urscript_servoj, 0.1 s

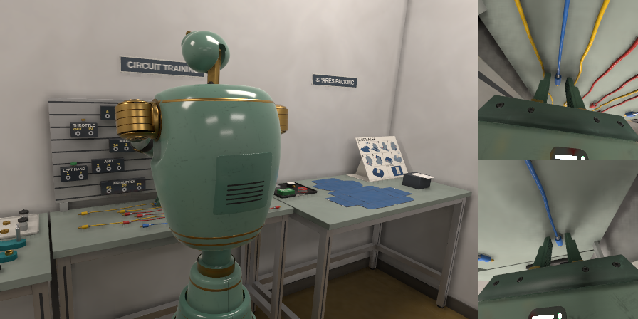R joints 90 35 -130 73 -130 81 -62, 516 -407 16, 1 -51 -86, 100 0 1, 26. L joints 79 -12 -117 47 -141 103 -60, 514 38 17, 16 49 -86, -98 16 -9, 29. Torso joints 353. Base. Camera -887 467 523, 84 -51 -20, -51 -86 5
servoj([1.5768, 0.6087, -2.2754, 1.2678, -2.2703, 1.4111, -1.0882]) # right
rq_move(195) # right
servoj([1.3749, -0.2145, -2.0418, 0.8276, -2.4585, 1.7933, -1.0498]) # left
rq_move(188) # left
set_torso([0.353])
set_base([0.000, 0.000, 0.0000])

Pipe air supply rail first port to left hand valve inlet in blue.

servoj([1.5749, 0.6086, -2.2745, 1.2630, -2.2687, 1.4088, -1.0912]) # right
servoj([1.3683, -0.2132, -2.0396, 0.8232, -2.4597, 1.7814, -1.0454]) # left
set_base([0.000, 0.000, -0.0002])
